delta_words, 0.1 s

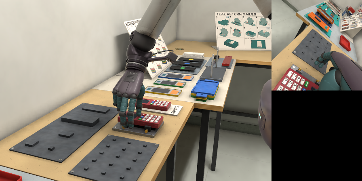R -3 341 777, 1 100 1, -36 2 -93, 68, tips 15 5 124, 24 88 125, 7 88 125, -10 41 66, -21 39 59. Base. Camera 385, 0 31 95, 100 -1 0

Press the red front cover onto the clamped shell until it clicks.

R right 2 up 7 away 3 tipnear 1 close 2t499502500i500500500m500500500r500500499l500500500 B500500500
